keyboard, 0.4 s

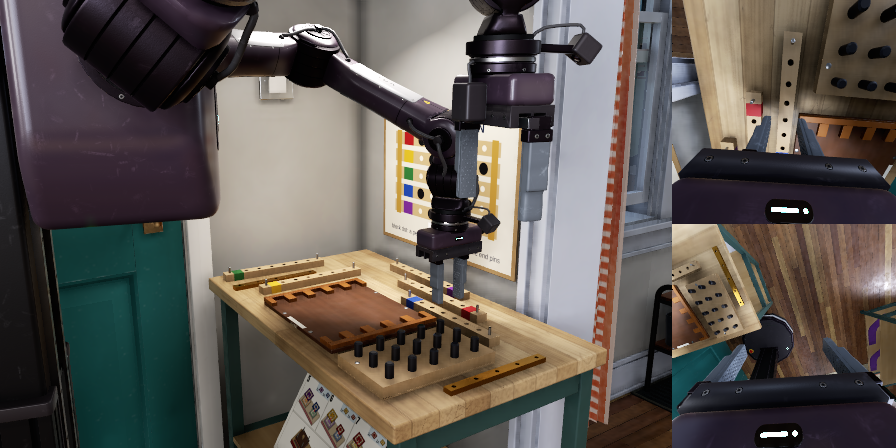R 160 121 607, 0 100 0, 29 0 -96, 110. L 194 377 1019, 1 100 0, -86 0 -51, 37. Base. Camera 1252, 0 24 97, 100 1 0

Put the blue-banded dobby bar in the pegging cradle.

R> s1 L> d5 f33 s14
